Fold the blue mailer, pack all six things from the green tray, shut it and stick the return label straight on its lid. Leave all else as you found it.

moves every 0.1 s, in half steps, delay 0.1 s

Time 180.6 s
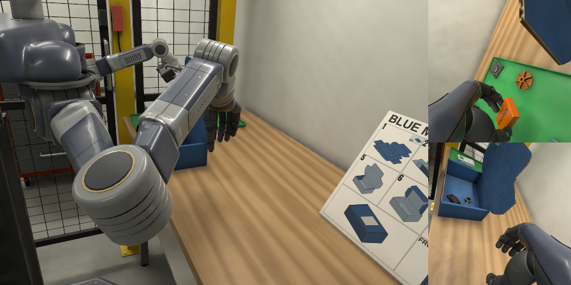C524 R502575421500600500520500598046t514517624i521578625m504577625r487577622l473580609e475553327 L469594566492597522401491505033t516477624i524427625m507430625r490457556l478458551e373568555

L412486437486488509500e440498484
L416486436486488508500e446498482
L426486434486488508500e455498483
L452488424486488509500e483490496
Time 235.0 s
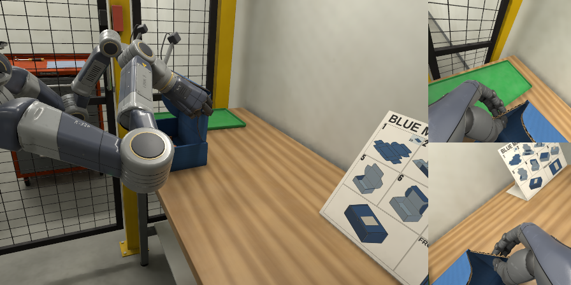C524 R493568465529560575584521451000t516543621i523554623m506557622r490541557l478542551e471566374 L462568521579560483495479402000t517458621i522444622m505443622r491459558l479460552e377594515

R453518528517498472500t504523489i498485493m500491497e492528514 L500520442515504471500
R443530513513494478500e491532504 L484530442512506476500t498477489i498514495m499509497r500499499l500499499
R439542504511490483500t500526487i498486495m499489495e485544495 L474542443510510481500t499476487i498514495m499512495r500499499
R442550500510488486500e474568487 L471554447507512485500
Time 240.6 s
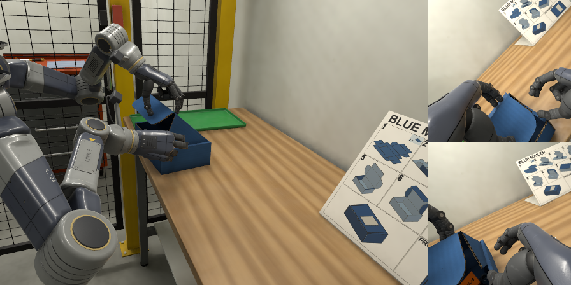C524 R475591450524549583597489478035t515522624i523572625m506572625r491540565l478539559e452587340 L466573468514599496401513494060t515491624i524415626m507416625r490460566l479461560e393574516

R520528520 Li500503500
R505524507
R496514501
R498508501t496498501
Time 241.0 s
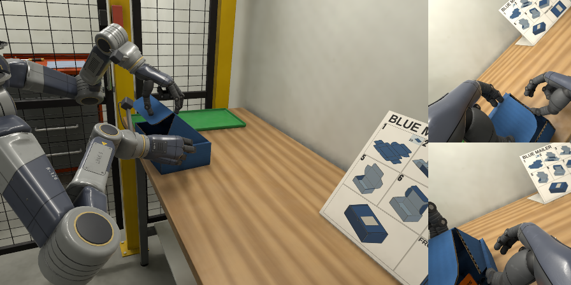C524 R479596454523550583597488480034t520523624i523572625m506572625r491540566l478540559e453586341 L466573468514599496401514494060t515491624i524416626m507416625r490460566l479461560e393574516

Rt493497501
Rt492497501 Li500502499
R499508503t491497500 L498502501502500495500
Rt490496500 L499506503509496484500t500499500
R501510502t489496500 L499512503515494473500
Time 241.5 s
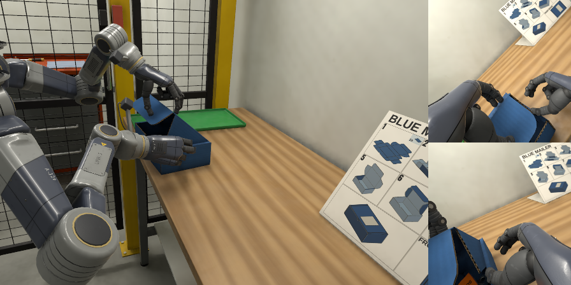C524 R479596454523550584597489480033t520524624i523572625m506572625r491540566l478540559e452587341 L466573468515599497401515494060t515491624i524416625m507416625r490460566l479461560e392574516

R501510502t488495500 L499512503518498468500t501499500
Rt487495500 L501514504520500467500
Rt486495500 L504514505520500467500
Rt485494500 L504516505518500468500i500499501
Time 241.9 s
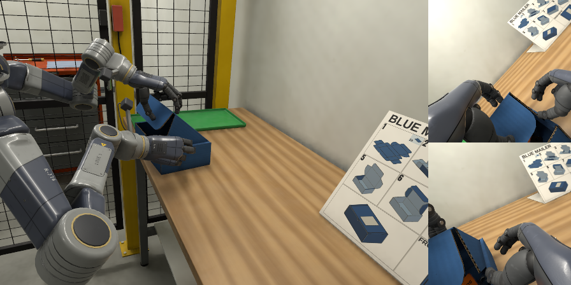C524 R479596454523549584597489480033t520524624i523572625m506572625r491540566l478540559e452587341 L467575468536593509407537495058t515490624i524417625m507416625r490460566l479461560e387581517

Rt484494500 L501524504518500468500e456542504
Rt483494500 L500526500515500473500e460538502
hold
Rt482493499 L501506502502500495500t499499501
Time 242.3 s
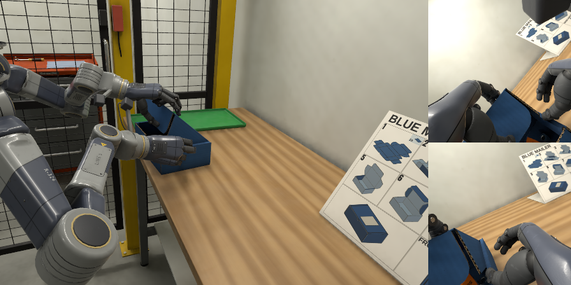C524 R479596454523549584597489479034t519523624i523572625m506572625r491540566l478540559e452587341 L468579469556580521418557501060t516491624i524415626m507416625r490460566l479461560e379589518

Rt482493499
Rt481492498 L501502502500500500500
Li500501499
Rt480492498 L501504502t500498500m500502500
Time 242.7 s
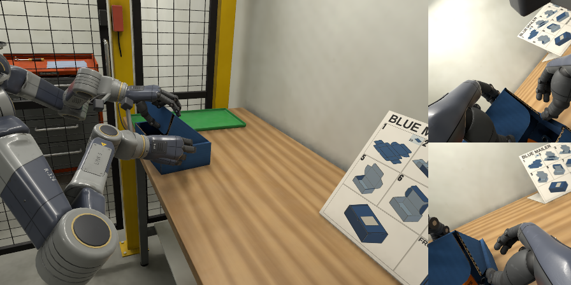C524 R479595454523549584597489479034t518523625i523572625m506572625r491540566l478540559e452587341 L468580469557579521419559501059t515490625i524415626m507416625r490460566l479461560e378590518

L500508500502498499500t500494499i500503500m500504499r500500498l500500498
R499502498495498498500t479492498 L497516497501498497500r500500497
R503474490492494497500e514466491 L491530493t500494499i500505500m500504499l501500497
R502456482489494489500t493498500e517454483 L489540493498498505500i500506500m500503500r500500497
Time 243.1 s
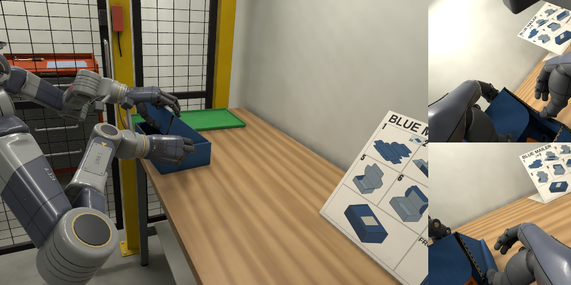C524 R479595454523549584597489480035t516522624i523572625m506572625r491540566l478540559e452586341 L467581469558578522419559501056t515488624i524414625m507420625r490460564l478461558e377591517

R494466479485496478500t506509499i500497500m500497499r500500499l501500499e512466487 L494538496489496517500r500500497l501499498
R488484479482500470500t514520498i500493499m500493498r500500497l501500497e508480493 L499532503484494525500t500498500i500503500m500501500r500500499l500500499
R486494480482500468500t508503500i501500500m500499500r499500500l500499500 L500526506482492530500t499500500i500499500m500499500r500500501l500500501
R486496480480500471500t503502500i500499500m500499500l500500501 L498522505480494531500t499501500i500498500m500499500r500500502
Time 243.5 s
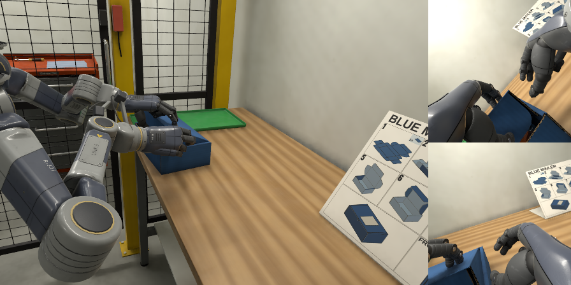C524 R479589449528555579595473485027t512527623i523569625m506569624r491540565l479540558e455579338 L466588468550585518414551495053t516487624i524417625m507421625r490460561l479460556e377593515

R486496480480502471500t501504500i500497500m500498500r500501499l500500499 L491516499482496532500t499501500i500496500m500498500
R486496480480502471500t500497501i500501501m500501501r500500501l500500501e510482498 L486512497482498532500t499499500i500498500m500499500
R486496480480500471500t501506499i500497500m500497500r500500499l500500499 L480512493482500532500t500501500i500497500
R486496480480500469500t500497501i500501500m500501501r500500502l500500502 L475516490482500530500t500506500i500495500m500496500r500500501l500500501
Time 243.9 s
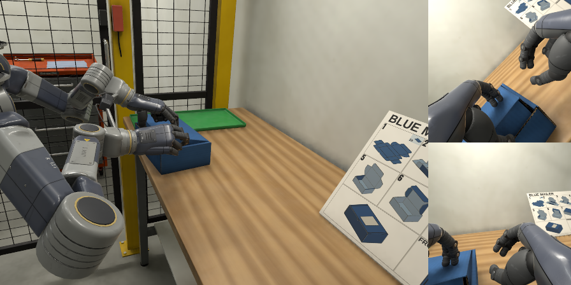C524 R477588444541558570587451490021t515531623i524567625m506567624r490540564l479539558e456576337 L464592467528596506405529487060t515489624i524413625m507416625r490460563l479460557e382591514

R483496479482500468500t500503500i500497500m500498500r500501500l501500500 L474526487482500530500i500496500m500495500r500500502e509496496
R483496479482500470500t500497501i500500501m500501500r500500501l501500501 L478526487485500527500i500499500l500500502
R486498480480502471500t500504499i500497499m500497499r500500499l500500499e511480502 L486516492491500516500i500502500m500498501r500500502
R488498479480502471500t500499500i500499499m501500500r500500501l500500501
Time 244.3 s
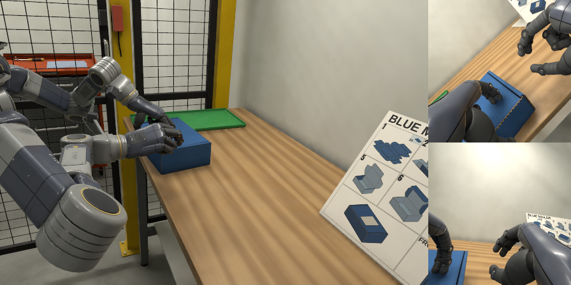C524 R474587439554556562573432498021t515530624i524566625m506567625r490541565l479539559e457573336 L458597464507600494401506484070t515495624i524409625m506409624r490460565l479460558e385590513

R488498479480500471500t500504499i500497499m500498500r500500499l500500499 Lm500503502
R488500479480500471500t500496501i500502501m500501501r500500501l500500501 L499498503499504503500t500499500i500501500m500501501
R488500479480500471500t500504499i500499500m500498499r500500499l500500499 L500470511499508503500t500494500i500503500m500504501
R486498480482500470500t500498501i500500501m500499500r500500501l500500501 L504452526501514502500t500486500i500507500m500508500r500500498l500500498
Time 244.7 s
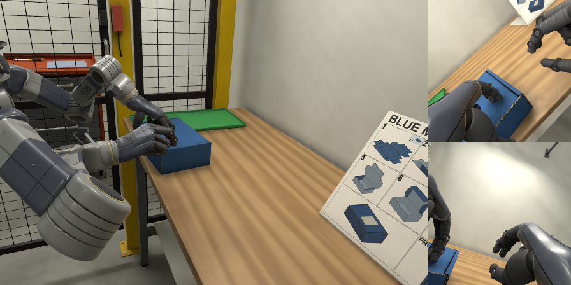C524 R472587434567551554556418509018t515532623i524564625m506566625r490540565l479539559e459568337 L458596464505600493401504485071t515495624i524411625m506406625r490460566l479460559e385589513

R485498478482502470500t500505499i500497499m500497499l501500500 L504460545503526501500t501475498i499513500m500513499r500500497
R487498482484502474500t501514496i499493498m499493498r500500498l501500498e500494496 L504480561503534501500t499500500i500502500m501501500r500500501l500501501
R493498492491500486500t500499501i500499500m500501501r500500501l501500500e498496494 L506488566502536499500i500499500m501503500l500500501
R497500499t501505499i499497500m500498500r500500499l500500499e499498498 L506490566504536499500t499509501i501499500m500503501r500500502
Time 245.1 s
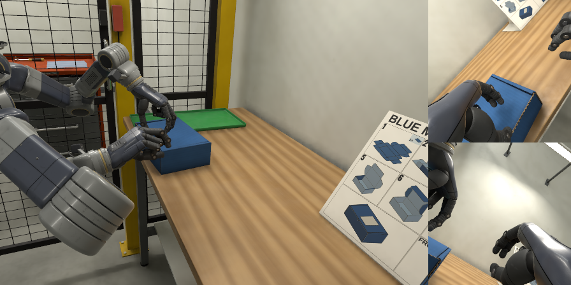C524 R470586429577542547537409520011t515536623i523562624m506562624r490540565l479539559e459566336 L459589473503600494400503503043t516477624i523421625m506417625r490460564l478461558e383585518

Rt499491503i501503502m501502502r500500502l500500502e500500500 L505490564504536499500t500502500l500500501
Rr500500501l500500501 L505490564504536499500t500496500i500505500m500505500
Rm500501501 L507490564504536499500t500497500i500501500m500501500
Ri500501500 L505492564503536501500t501489499i499505500m500505499r500500498l501500499
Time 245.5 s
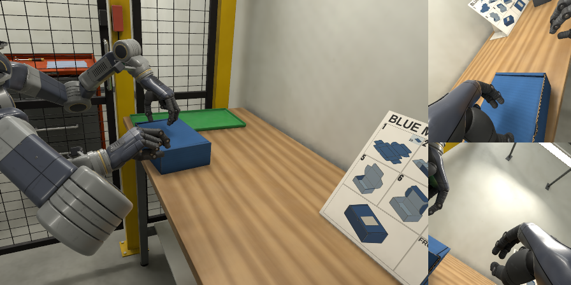C524 R470586429578542547536409521014t515534624i524562626m507562625r490540566l479539560e459566336 L460587487502600495405503530051t515486624i524420625m506420626r490460566l478461560e378583523

L505492564504536500500t500496500i500504500m500505500r499500500l501500500
L507490564504536499500t501492499i500505500m500505499r500500499l500500499
L505490564504536499500t500501500i500501500m500501500r500500501l500500501
L505490564504536500500t500497500i500505500m500504500
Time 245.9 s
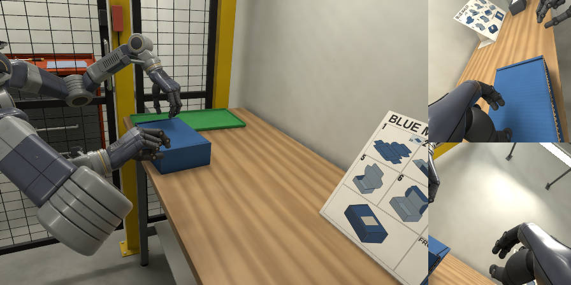C524 R470586429578542547536409521017t515531625i524563626m506563625r490540566l479539560e459566336 L462585502500600497416502555039t515479624i524425625m506425625r490460565l479461559e379577525

L506490562504536500500i500505500
L505492552504530499500m500504500
L502496527502516499500t500496500l500500499
Lt501488498i499506499m500505499r500500498l500500497
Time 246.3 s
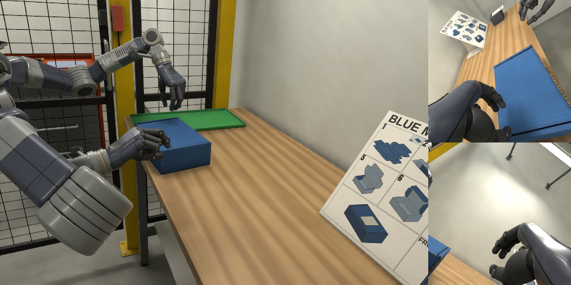C524 R470586429578542547536409521017t515531625i524563626m506563625r490540566l479539560e459566336 L464583515500600500433501574032t515476624i524430625m506429625r490460566l479461560e383569526

L497498499t499500500i500501500m500500501r499500500l500500499
Li500499500m500501500
Lt499506501m500499501r500500501l500500501
L497500499
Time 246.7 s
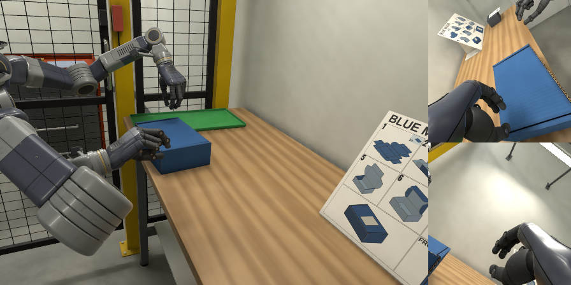C524 R470586429578542547536409521017t515531625i524563626m506563625r490540566l479539560e459566336 L464583516500600500435500576026t515473624i523433625m506430625r490460565l478461559e383568526

R498500501
L496500500
hold
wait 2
B498496499
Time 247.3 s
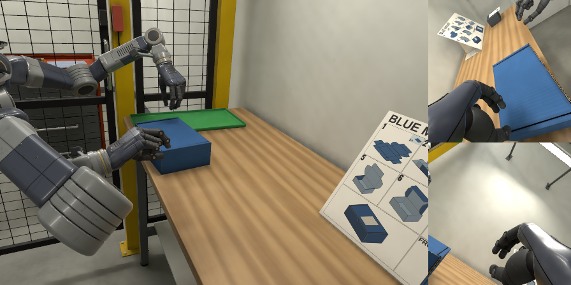C524 R470587429578542547536409521017t515531625i524563626m506563625r490540566l479539560e459566336 L464583516500600500434500576029t515475624i524431625m506430626r490460566l478461559e383568526

B495488497
R499498496 L499498496 B490478494
B485468492
B481459490
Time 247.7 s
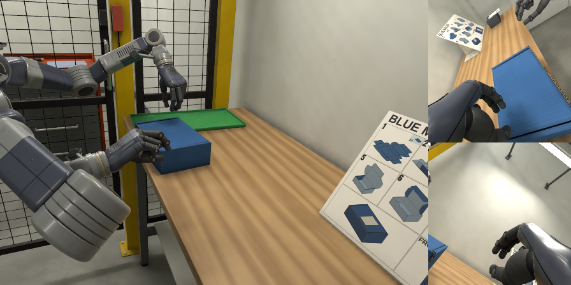C524 R471586424578542546536409522017t515531625i524563626m506563625r490540566l479539560e459566330 L465584511500600499435501576029t515475624i524431625m506430626r490460566l478461559e385568521

B479452488
B476447486
B474444485
B473441485
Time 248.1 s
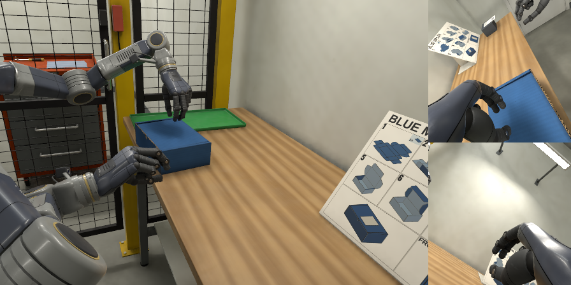C524 R474586397580542543537409520017t515531625i524563626m506563625r490540566l479539560e459566304 L471583484500600500438500578029t515475624i524431625m506430626r490460566l478461559e391568497

B473440485
B473441485
B474444485
B476448486
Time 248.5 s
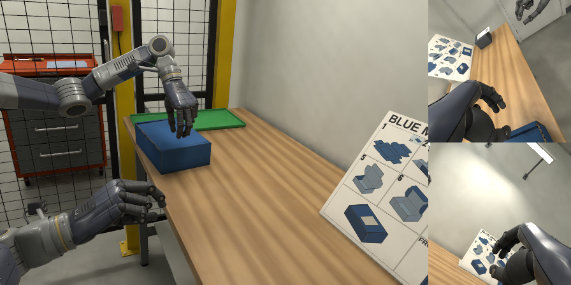C524 R476586363582542539538409518017t515531625i524563626m506563625r490540566l479539560e457566271 L478583450500600500442500581029t515475624i524431625m506430626r490460566l478461559e398568467

B479454488
B483462490
B487471493
B491480495
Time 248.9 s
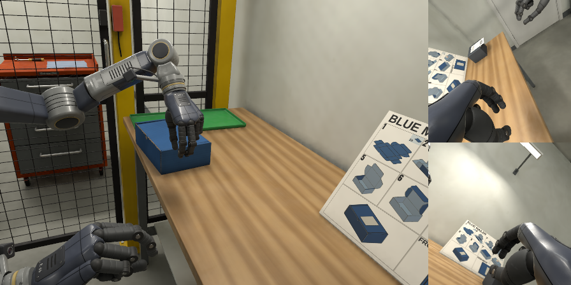C524 R477586335583542536539409516017t515531625i524563626m506563625r490540566l479539560e454566245 L482583422500600500445500583029t515475624i524431625m506430626r490460566l478461559e403568443

B495490497
L497500503
hold
hold
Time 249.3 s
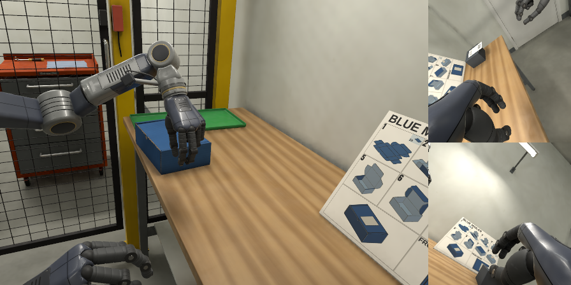C524 R477586328584542535539409516017t515531625i524563626m506563625r490540566l479539560e453566238 L483583415500600500446500584029t515475624i524431625m506430626r490460566l478461559e404568437

hold
hold
hold
hold
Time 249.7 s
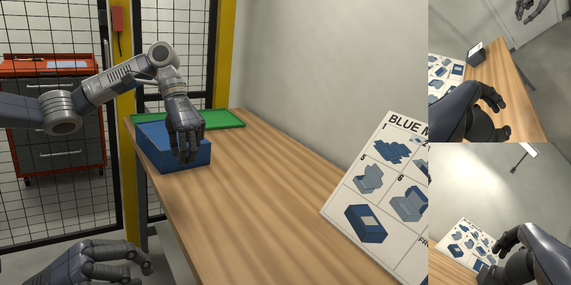C524 R477586329584542535539409516017t515531625i524563626m506563625r490540566l479539560e453566238 L483583416500600500446500584029t515475624i524431625m506430626r490460566l478461559e404568437

hold
R540506487501500497500
R580512474502500495500
R597514468502500495500
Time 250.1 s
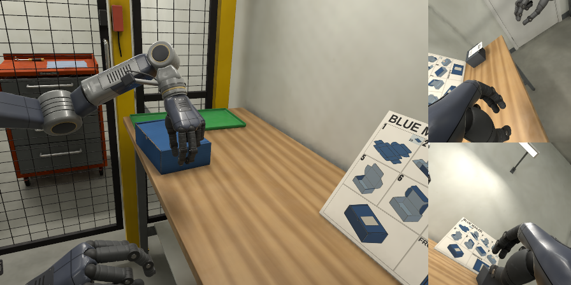C524 R480587328584542535538409516017t515531625i524563626m506563625r490540566l479539560e453564236 L483583416500600500446500584029t515475624i524431625m506430626r490460566l478461559e404568437

R598514470502500495500e486472480
R598512470502500495500e482490481
R598512470502500495500e479512484
R597514468502502495500e482522487
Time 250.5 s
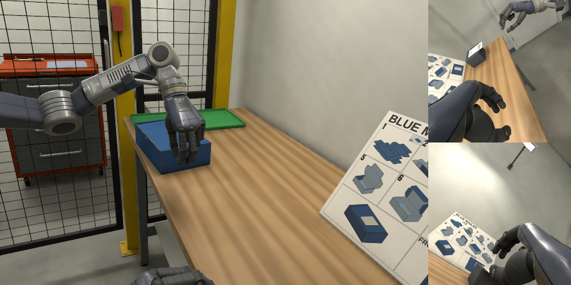C524 R502590322585538536535407515017t515531625i524563626m506563625r490540566l479539560e449557231 L483583416500600500446500584029t515475624i524431625m506430626r490460566l478461559e404568437

R595514468502502495500e490528497
R596514470502500495500e497528503
R598514470502500495500e509522514
R596514470502500495500e512530519
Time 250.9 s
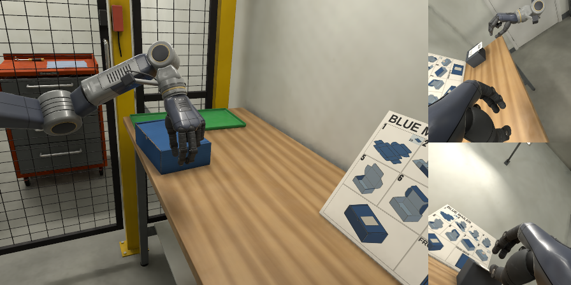C524 R524594315587534536531406513017t515531625i524563626m506563625r490540566l479539560e447562230 L483583416500600500446500584029t515475624i524431625m506430626r490460566l478461559e404568437

R588512473500500496500e515528522
R555506481
R517500494
hold
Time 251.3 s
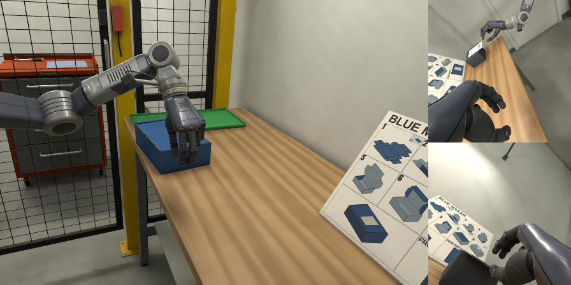C524 R542596310587532537529405512017t515531625i524563626m506563625r490540566l479539560e449566234 L483584416500600500446500584029t515475624i524431625m506430626r490460566l478461559e404568437

hold
R498498501
hold
hold
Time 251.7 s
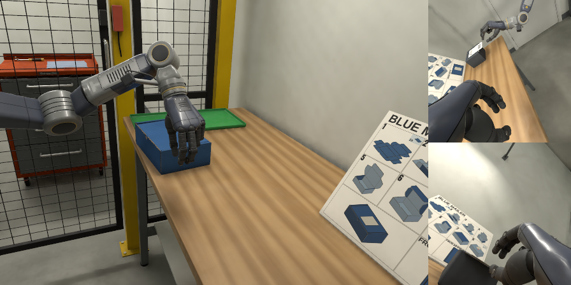C524 R542596310588531537529405512017t515531625i524563626m506563625r490540566l479539560e449567234 L483583416500600500446500584029t515475624i524431625m506430626r490460566l478461559e404568437

R499498503
hold
hold
hold
R522508509501502497500
